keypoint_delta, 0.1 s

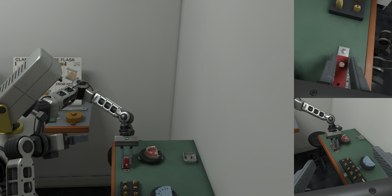R -228 609 898, 47 39 79, 86 -38 -33, 110. L -58 945 1229, 5 78 -62, -100 0 -8, 24. Camera 975, 2 44 90, 100 -4 0

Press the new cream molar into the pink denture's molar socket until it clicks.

L500503500
